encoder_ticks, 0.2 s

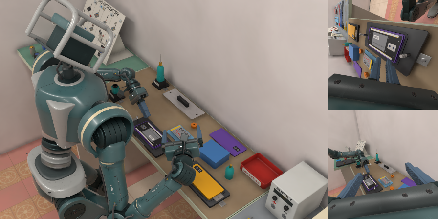R joints -11 20 56 135 -65 89 -51, 300 -290 275, 58 81 -7, 81 -56 20, 110. L joints 29 47 -46 114 -92 62 -138, 380 73 60, 0 -76 -65, 0 65 -76, 14. Torso joints 329. Base. Camera -321 -1067 1203, 44 63 -64, 82 -57 0
1921,2270,2680,3581,1312,3064,1463,110,2378,2579,1529,3340,1006,2748,473,14,329,0,0,2048

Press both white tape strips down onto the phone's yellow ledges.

1921,2270,2680,3581,1312,3064,1463,110,2378,2580,1530,3341,1009,2749,472,14,329,0,0,2048
